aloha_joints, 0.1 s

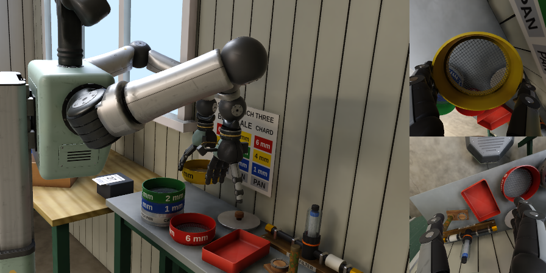R joints 123 35 -118 120 -70 19 82, 456 -164 241, 0 0 -100, 0 100 0, 126, tips 0 -75 145, 23 74 147, 0 74 147, -23 74 147. L joints 108 34 -118 95 -71 13 -59, 565 214 165, 0 0 -100, 88 -47 0, 126, tips 0 83 140, 23 -82 142, 0 -84 140, -23 -81 142. Torso joints 781. Base. Camera -155 -1244 720, 43 87 -26, 90 -43 6
[1.891, 0.587, -2.068, 1.651, -1.235, 0.232, -1.025, 1.00, 0.000, 0.083, 0.140, 0.023, -0.082, 0.142, 0.000, -0.084, 0.140, -0.023, -0.081, 0.142, 2.154, 0.614, -2.057, 2.102, -1.222, 0.338, 1.431, 1.00, 0.000, -0.075, 0.145, 0.023, 0.074, 0.147, 0.000, 0.074, 0.147, -0.023, 0.074, 0.147, 0.781, 0.000, 0.000, 0.000]

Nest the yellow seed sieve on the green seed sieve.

[1.978, 0.630, -2.069, 1.819, -1.250, 0.249, -0.906, 1.00, 0.000, 0.066, 0.147, 0.023, -0.074, 0.145, 0.000, -0.074, 0.145, -0.023, -0.074, 0.145, 2.155, 0.614, -2.057, 2.103, -1.223, 0.338, 1.432, 1.00, 0.000, -0.075, 0.145, 0.023, 0.074, 0.147, 0.000, 0.074, 0.147, -0.023, 0.074, 0.147, 0.781, 0.000, 0.000, 0.000]
